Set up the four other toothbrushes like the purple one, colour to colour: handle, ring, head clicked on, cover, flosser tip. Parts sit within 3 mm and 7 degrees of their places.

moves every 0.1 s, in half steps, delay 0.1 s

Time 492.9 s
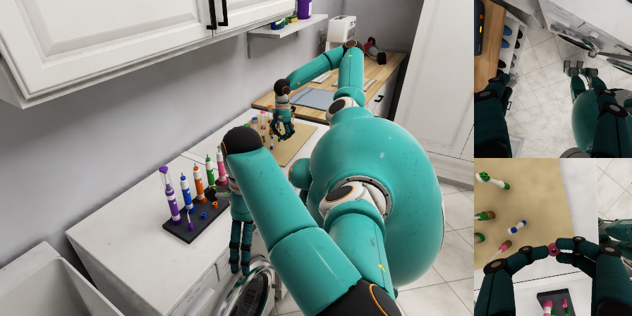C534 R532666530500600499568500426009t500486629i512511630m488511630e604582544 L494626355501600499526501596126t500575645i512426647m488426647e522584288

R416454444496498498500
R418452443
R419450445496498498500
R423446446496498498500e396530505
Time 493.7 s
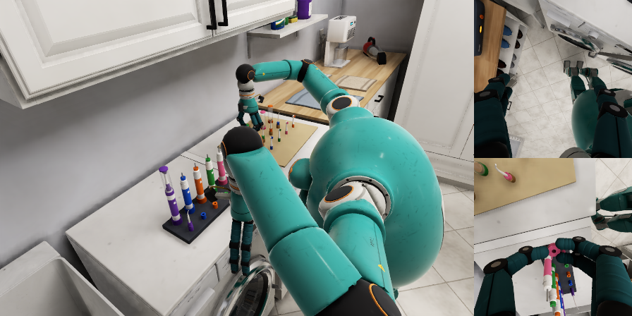C534 R495641505503600495570494429009t500486629i512511630m488511630e554599549 L494626355501600499526501596126t500575645i512426647m488426647e522584288

R419462442
R415476440e409478448
R417488441e422476445
R430504451
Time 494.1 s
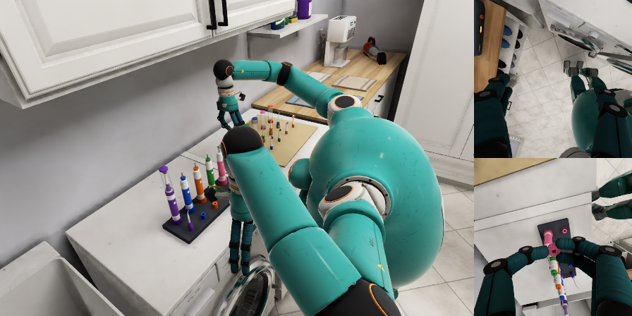C534 R479635493504600495570494429009t500486629i512511630m488511630e538597541 L494626355501600499526501596126t500575645i512426647m488426647e522584289

R445520464498500501500
R468534480
R485536491
R496526498
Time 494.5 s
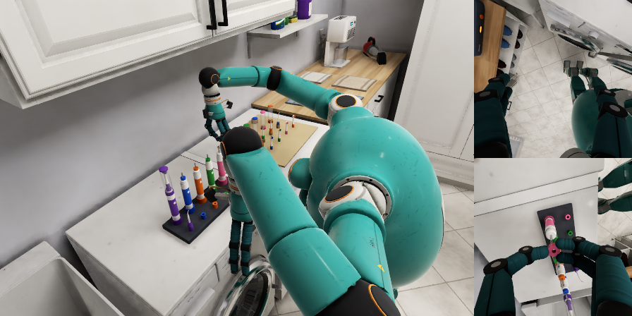C534 R469639486504600495570494429009t500486629i512511630m488511630e527598533 L494626355501600499526501596126t500575645i512426647m488426647e522584288

R500514500
R500506500
R500504500
R500504500
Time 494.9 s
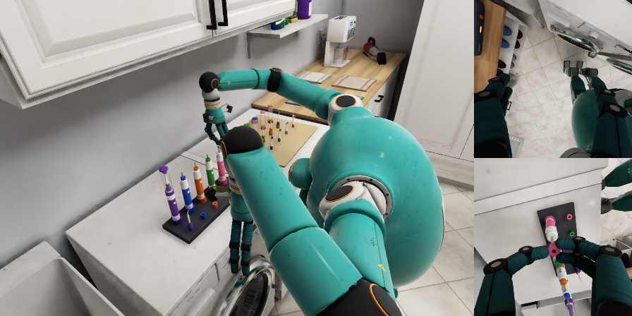C534 R469642486503600495570494429009t500486629i512511630m488511630e526600533 L494626355501600499526500596126t500575645i512426647m488426647e522584288

hold
Rt500502501i500497499m500497499
hold
hold
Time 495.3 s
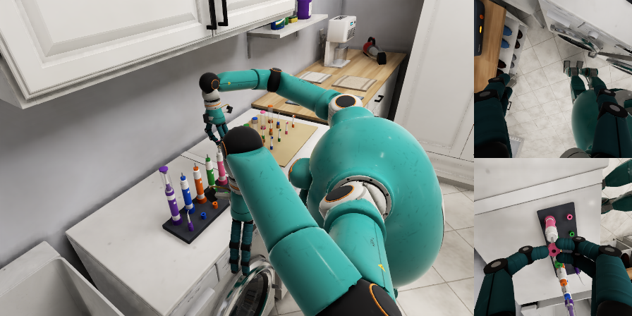C534 R469643486503600495570494429009t500486630i512511630m488511630e526600533 L494626355501600499526500596126t500575645i512426647m488426647e522584288

hold
R499506498
R499512498503500500500
R499516498
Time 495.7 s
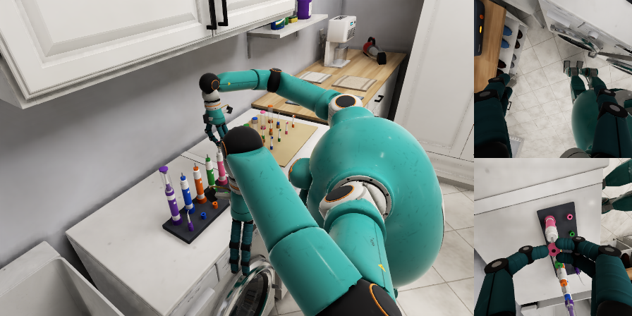C534 R469644486503600496570495429009t500486630i512511630m488511630e526601533 L494626355501600499526500596126t500575645i512426647m488426647e522584288

R499514498
R499516498
R500518500
R500524500
